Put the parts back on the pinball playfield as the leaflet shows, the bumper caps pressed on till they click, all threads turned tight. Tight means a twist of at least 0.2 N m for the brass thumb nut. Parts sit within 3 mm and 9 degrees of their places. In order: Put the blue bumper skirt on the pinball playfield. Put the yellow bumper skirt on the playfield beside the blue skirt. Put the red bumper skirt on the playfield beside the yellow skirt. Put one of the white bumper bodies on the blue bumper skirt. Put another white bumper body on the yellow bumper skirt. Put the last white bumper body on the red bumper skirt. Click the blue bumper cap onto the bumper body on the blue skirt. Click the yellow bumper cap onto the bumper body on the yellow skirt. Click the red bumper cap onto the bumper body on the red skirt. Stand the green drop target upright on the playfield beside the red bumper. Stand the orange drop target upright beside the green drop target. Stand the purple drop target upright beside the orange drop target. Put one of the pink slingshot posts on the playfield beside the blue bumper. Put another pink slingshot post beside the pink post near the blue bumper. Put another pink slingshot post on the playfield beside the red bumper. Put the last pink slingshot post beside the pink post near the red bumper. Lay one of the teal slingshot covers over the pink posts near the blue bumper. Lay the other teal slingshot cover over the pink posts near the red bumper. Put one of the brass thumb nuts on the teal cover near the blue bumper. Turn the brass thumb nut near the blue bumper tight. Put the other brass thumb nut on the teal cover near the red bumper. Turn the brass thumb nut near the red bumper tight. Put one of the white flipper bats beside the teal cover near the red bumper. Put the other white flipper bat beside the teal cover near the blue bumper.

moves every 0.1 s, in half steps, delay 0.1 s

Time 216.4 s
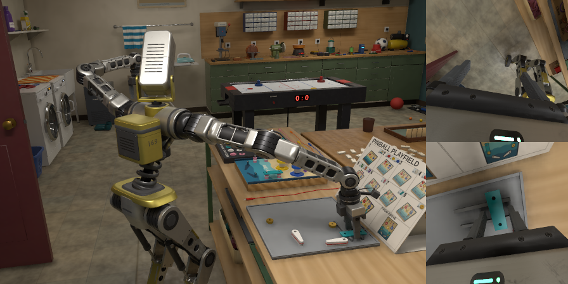C519 R619683530517598503516500401047e544601538 L396601738500600500576500435110e346558688

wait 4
R500500500500500500492
hold
hold
R500486500
R498472507
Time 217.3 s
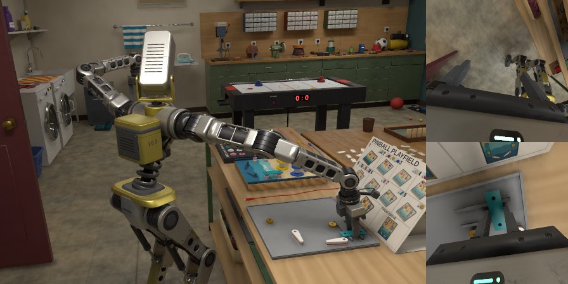C519 R619683530518598503516500401029e544601538 L396601738500600500576500435110e346558688

R488460529
R476458558
R468468583
R464480597
R461488602e487490488
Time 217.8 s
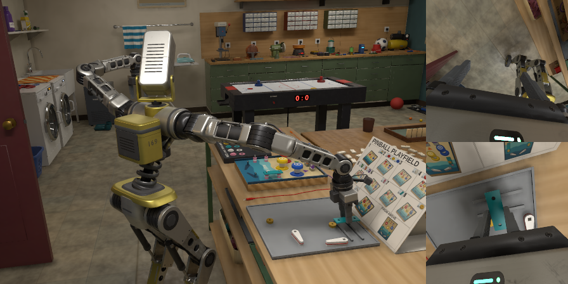C519 R615674541518598503516500401029e539593532 L396601738500600500576500435110e346558688

R460488603
R461488605
R460490603
R460490603
R460490603
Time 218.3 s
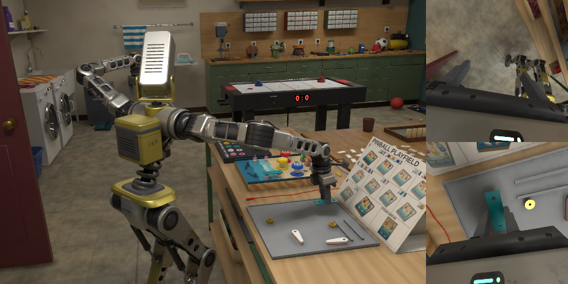C519 R604670569518598503516500401029e538591531 L396601738500600500576500435110e346558688

R460488603
R460488603
R461488602
R461490602
R461490602
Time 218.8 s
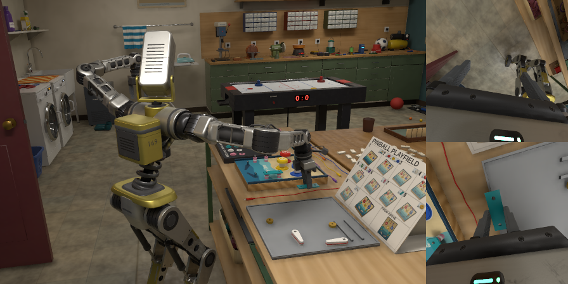C519 R593667597518598503516500401029e544598538 L396601738500600500576500435110e346558688

R460488603
R460488603
R461488602e531536573
R461488602e529530583
R461488602e526528591
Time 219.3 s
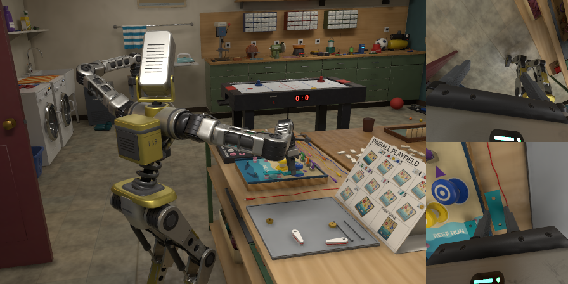C519 R583664625518598503516500401029e553609554 L397601738500600500576500435110e346558688

R461490602
R461490602
R460488603
R460488603
R460488601
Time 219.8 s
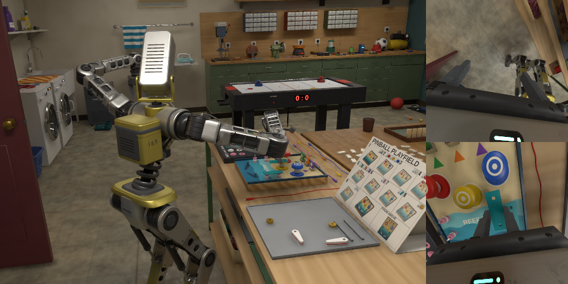C519 R572661653518598503516500401029e557616580 L397601738500600500576500435110e346558688

R461488602
R461488602
R460492601
R465506591
R472520577
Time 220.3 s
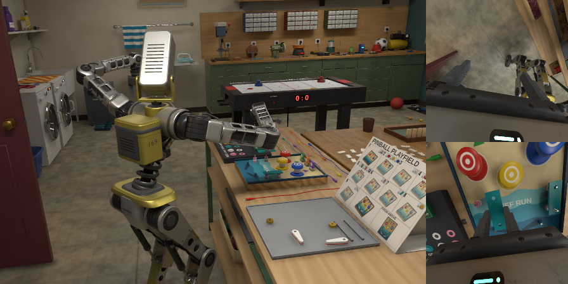C519 R561658681518598503516500401029e553616608 L397601738500600500576500435110e346558688

R482528547
R491528521
R498518504
hold
hold
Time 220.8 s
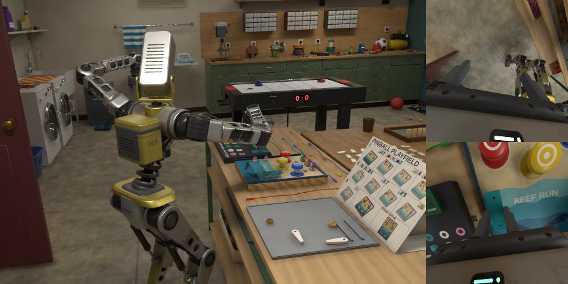C519 R557663692518598503516500401029e547618619 L397601738500600500576500435110e346558688

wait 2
R500508500500502500500
R499516498499502498500
R499520498
R500518500
R501518502
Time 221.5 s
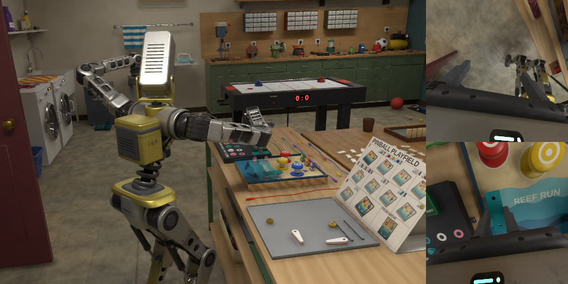C519 R557666692518598502515500401029e547619619 L397601738500600500576500435110e346558688

R500518500
R502516499
R502512499
hold
R500502500
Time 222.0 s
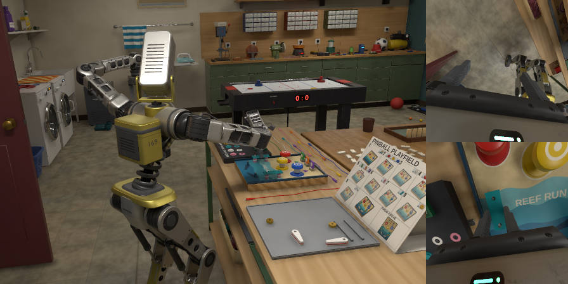C519 R557671692518598503515500401029e547621619 L397601738500600500576500435110e346558688

hold
hold
R500502500500500500512
hold
hold
hold
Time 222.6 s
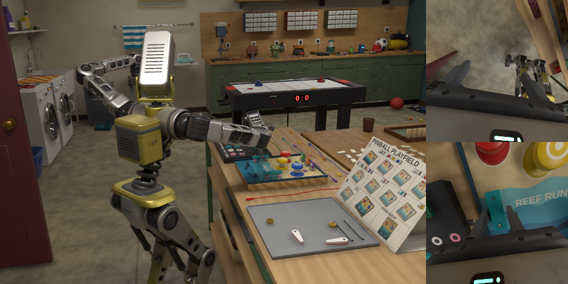C519 R557671692518598503515500401041e547621619 L396601738500600500576500435110e346558688

R500492500
R500480500500498500500
R501466489500492500500
R499452469500480503500
R497454442500470503500
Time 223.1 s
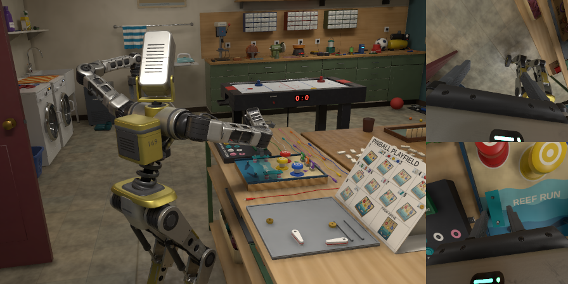C519 R557666690518598503520500402041e548619618 L396601738500600500576500435110e346558688

R498472418498466504500
R497494402498464504500
R498506399498462504500
R496510398497462505500
R496510398495462504500
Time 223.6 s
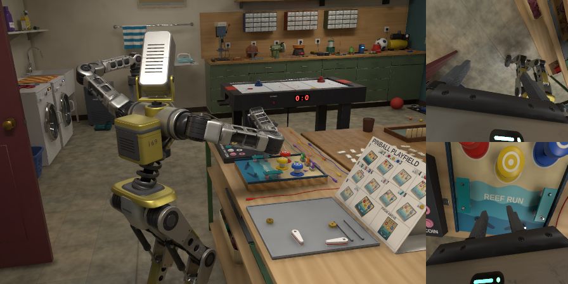C519 R556661667513599508551500414041e556618594 L397601738500600500576500435110e346558688

R498510399497462503500
R496512398497462503500
R495510399495464504500
R495510399495464504500
R495510399497464503500
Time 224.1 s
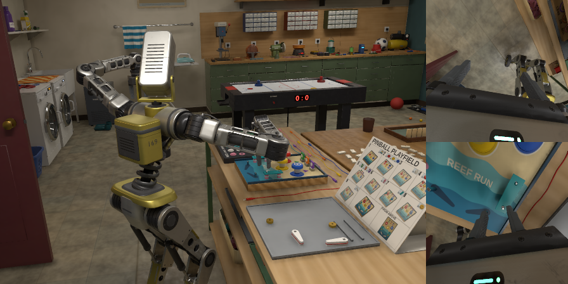C519 R555664639508599509577500437041e556613565 L397601738500600500576500435110e346558688

R496510398497462503500
R495508399495462504500
R493510397495464504500
R493510397496464501500
R495508396496462501500
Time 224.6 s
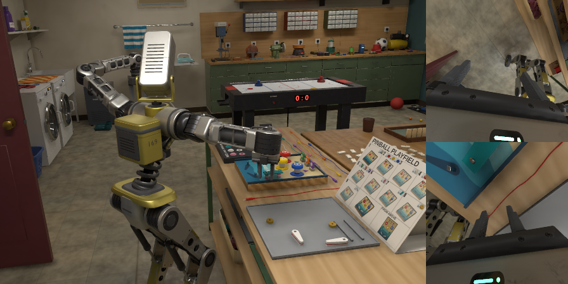C519 R553666611502600507594500467041e545599539 L397601738500600500576500435110e346558688

R495508399496462501500e435438443
R495510399496462501500
R493510397496462501500
R492508396496462501500
R493508397497462500500
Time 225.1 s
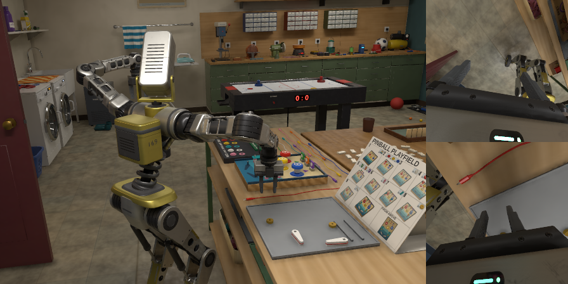C519 R552669583500600504600500502041e527582524 L397601738500600500576500435110e346558688

R493510397496462498500
R493512403496464498500e444470485
R495514412494466500500
R495518433497472500500
R496522461497482500500
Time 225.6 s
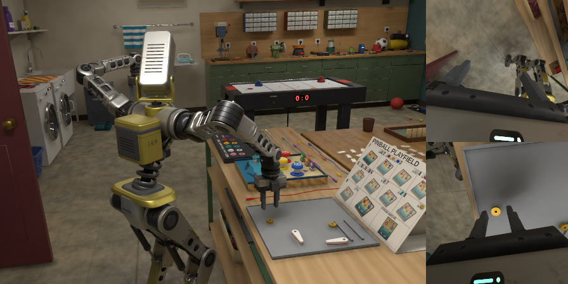C519 R550672557500600501594500534041e511571519 L396601738500600500576500435110e346558688

R500518484497490500500
hold
R500502500
R498500501500500500500
hold
hold
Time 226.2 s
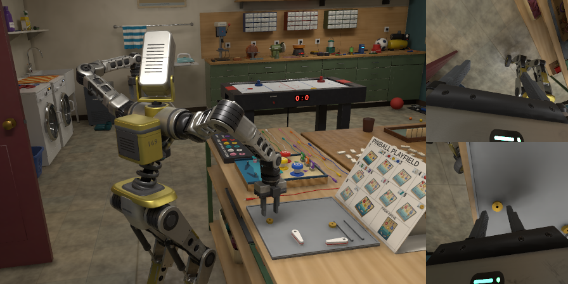C519 R550675554500600500592500540041e511571519 L396601738500600500576500435110e346558688

R500510500
R500522500
R500534500
R501540502
R500532500
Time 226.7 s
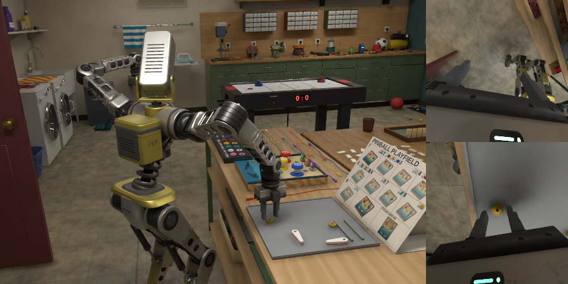C519 R550681554500600500592500540041e514573520 L396601738500600500576500435110e346558688

R500518500
R500506500
hold
R500500500502500499475
hold
